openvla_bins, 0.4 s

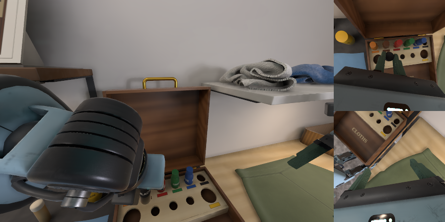R 302 150 224, -43 79 44, 34 -32 89, 110. L -57 167 268, 3 64 76, 100 2 -6, 21. Base. Head -9 20. Camera 396, 0 -94 -34

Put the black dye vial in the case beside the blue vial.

128 128 128 128 128 128 255 182 125 142 129 144 133 37 128 128 128 128 128
